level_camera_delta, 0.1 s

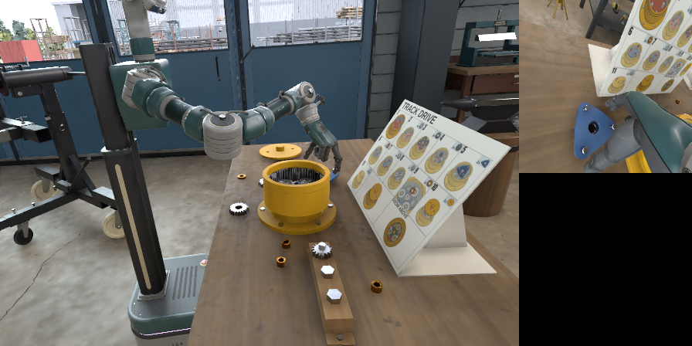R 178 386 938, -13 99 11, 74 17 -65, 96, tips 16 -12 123, 23 105 124, 6 104 126, -10 40 66, -21 39 60. Base. Camera 453, -2 40 92, 100 6 0

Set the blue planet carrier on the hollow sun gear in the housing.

R500500500t499499500i501501500m500502500r500500499l500500500 B500500500
